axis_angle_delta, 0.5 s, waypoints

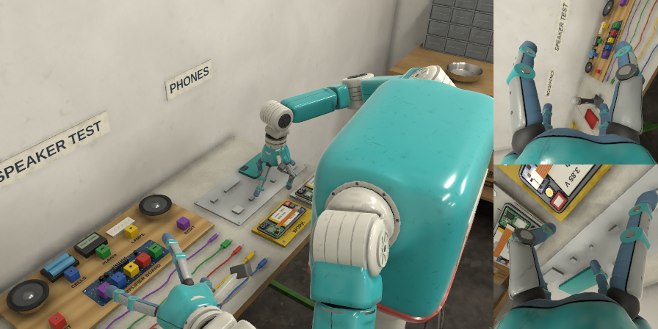R 401 -206 54, 0 0 -100, 99 -11 0, 76, tips 0 -45 123, 92 0 112, 0 44 123, -93 0 111. L 231 468 349, 87 -38 -30, -48 -80 -38, 126, tips 0 73 123, 73 0 123, 0 -73 123, -73 0 123. Base. Camera -139 823 902, 43 -70 -56, -86 -52 -2

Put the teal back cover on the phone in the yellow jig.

right position: 10.3 -10.4 -0.6; rotation: 0.02 -1.00 0.00 0.7; gripper: 7.6; thumb: 0.0 0.1 0.0; index: 0.4 0.0 -0.4; middle: 0.0 0.0 0.0; ring: -0.3 0.0 -0.3
left position: 0.0 0.0 0.0
base: 0.0 0.0 0.0
